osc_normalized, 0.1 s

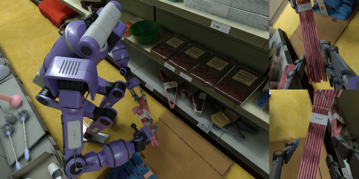R 434 -43 249, -1 80 -60, 79 38 49, 80. L 333 190 230, 60 -57 -56, -80 -37 -48, 41. Camera 639 -651 1340, -25 62 -74, 96 26 -11

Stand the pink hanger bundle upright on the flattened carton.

[0.002, -0.043, 0.029, 0.000, 0.000, 0.000, -0.25, 0.002, -0.001, -0.016, 0.009, 0.005, 0.007, 0.57]
